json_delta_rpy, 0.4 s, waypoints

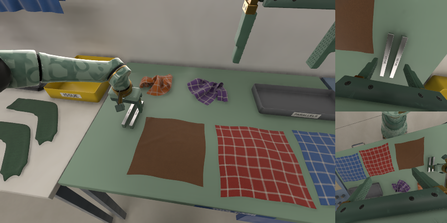R 392 -129 1279, 1 0 -100, 0 100 0, 110. L 572 230 912, 18 -1 -98, 7 100 0, 72. Base. Head 8 48. Camera 131 11 1410, 66 9 -74, 14 -99 0

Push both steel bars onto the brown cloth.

{"right": {"position": {"x": -0.1, "y": 0.0, "z": 0.0}}, "left": {"position": {"x": 0.4, "y": 0.4, "z": -30.9}, "rotation": {"roll": -0.1, "pitch": 0.5, "yaw": 0.5}}}
